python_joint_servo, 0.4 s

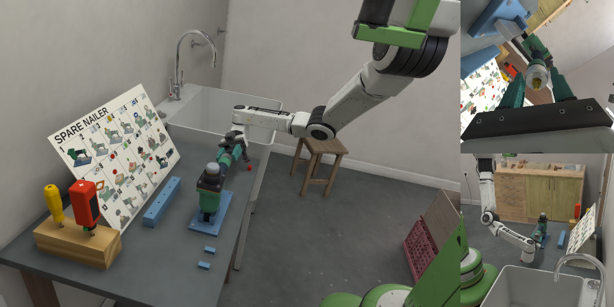R joints 73 36 -69 64 121 -108 -73, 710 -90 123, -5 100 0, -89 -4 46, 47. Torso joints 565. Base. Camera 515 729 657, 19 -83 -52, -95 -29 11
arm.servo_j([1.279, 0.627, -1.204, 1.119, 2.104, -1.878, -1.269])
arm.gripper.move(0.047)
torso.move(0.565)
base.move(0.000, 0.000, 0.000)

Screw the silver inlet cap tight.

arm.servo_j([1.274, 0.633, -1.208, 1.112, 2.110, -1.882, -2.131])
torso.move(0.564)
